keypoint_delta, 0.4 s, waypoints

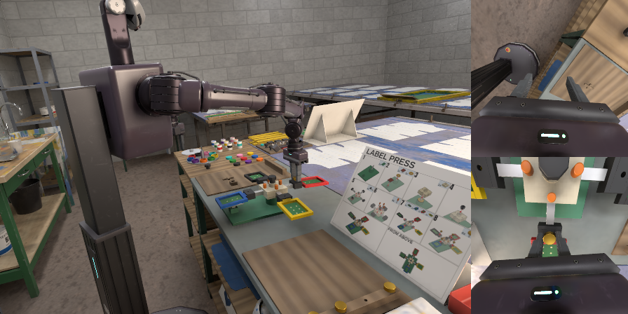R 212 473 1171, 0 100 0, -43 0 90, 25. L -327 363 1397, 0 100 0, 70 0 72, 70. Base. Camera 575, -3 29 96, 100 9 0

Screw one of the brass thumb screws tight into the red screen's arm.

R501499499489501484510500521 L500500501502500503496500496 B500500501
